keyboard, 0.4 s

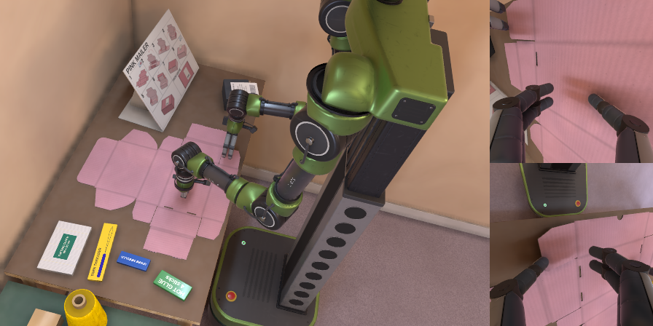R 129 1317 1066, -8 92 -39, -19 -40 -90, 60, tips 0 -43 146, 12 34 147, -12 34 147. L -10 1335 925, 11 83 55, -17 56 -81, 51, tips 0 34 145, 12 -35 146, -12 -35 146. Base. Camera 1372, 11 79 61, 99 -14 0

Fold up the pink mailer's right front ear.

R> a1 r27 s3 x12 thumb 0 5 0 L> z23
